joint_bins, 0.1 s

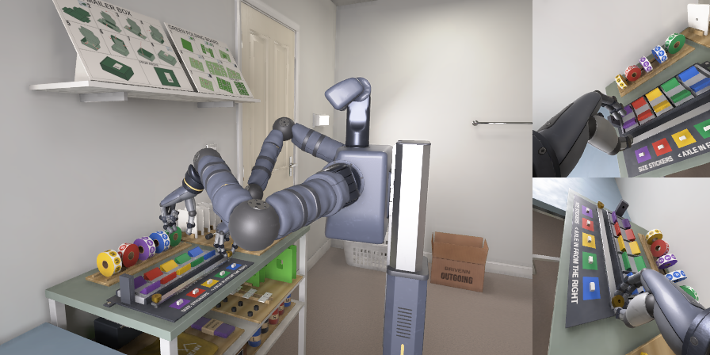R joints 117 2 -137 108 -134 21 -90, 468 72 35, 0 0 -100, 63 77 0, 14, tips 10 33 123, 24 63 125, 6 61 124, -9 40 63, -21 39 57. L joints 68 78 -53 125 69 -79 45, 479 330 192, 0 0 -100, -100 0 0, 38, tips 15 -20 124, 24 -73 125, 6 -73 125, -10 -40 66, -22 -39 59. Torso joints 680. Base. Camera -113 1124 492, 38 -91 -16, -92 -38 0

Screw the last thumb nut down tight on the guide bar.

127 128 129 129 128 132 130 0 129 128 128 128 128 128 128 128 128 128 128 128 128 128 127 128 128 128 128 128 128 128 102 128 128 128 128 128 128 128 128 128 128 128 128 128 128 128 128 128 128 128
